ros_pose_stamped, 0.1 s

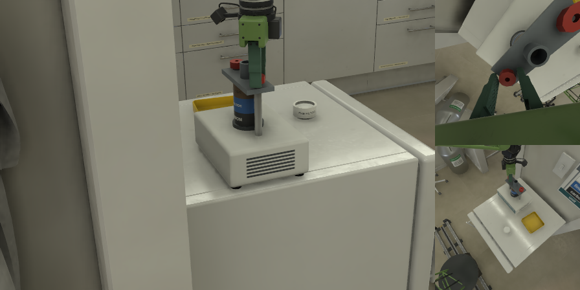R 1003 -38 192, 0 0 -100, -72 -70 0, 37. Base. Camera 1713 962 627, -47 -78 -42, -84 54 -4
pose: {position: {x: 1.0033, y: -0.0384, z: 0.1922}, orientation: {x: -0.922, y: 0.388, z: -0.001, w: 0.002}}
gripper: {position: 0.0368}
base: {forward: 0.0000, left: 0.0000, turn_left: 0.000}

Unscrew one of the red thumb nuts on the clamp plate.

pose: {position: {x: 1.0038, y: -0.0388, z: 0.1922}, orientation: {x: -0.840, y: 0.542, z: 0.002, w: 0.001}}
base: {forward: 0.0000, left: 0.0002, turn_left: 0.000}
